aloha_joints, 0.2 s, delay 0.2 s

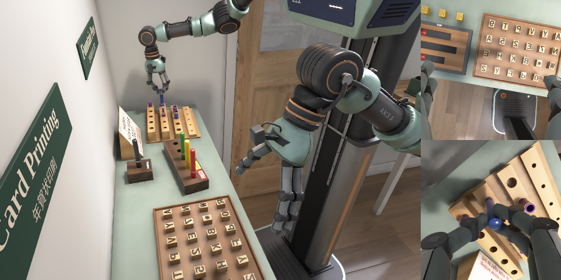R joints 9 45 65 46 -87 -156, 401 -569 124, -9 5 -99, -74 66 10, 3, tips 0 -10 144, 12 9 146, -12 9 146. L joints -11 14 137 13 -103 101, 401 265 269, 37 0 -93, 0 -100 0, 126, tips 0 75 145, 12 -74 147, -12 -74 147. Torso joints 915. Base. Camera 617 559 625, -31 -77 -56, -93 38 0
[-0.190, 0.251, 2.383, 0.218, -1.792, 1.755, 1.00, 0.000, 0.075, 0.145, 0.012, -0.074, 0.147, -0.012, -0.074, 0.147, 0.152, 0.793, 1.138, 0.811, -1.516, -2.726, 0.02, 0.000, -0.010, 0.144, 0.012, 0.009, 0.146, -0.012, 0.009, 0.146, 0.915, 0.000, 0.000, 0.000]

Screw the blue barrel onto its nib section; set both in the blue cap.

[-0.186, 0.245, 2.381, 0.214, -1.796, 1.751, 1.00, 0.000, 0.075, 0.145, 0.012, -0.074, 0.147, -0.012, -0.074, 0.147, 0.080, 0.844, 1.153, 0.953, -1.422, -1.801, 0.00, 0.000, 0.007, 0.135, 0.012, -0.005, 0.139, -0.012, -0.004, 0.140, 0.914, 0.000, 0.000, 0.000]
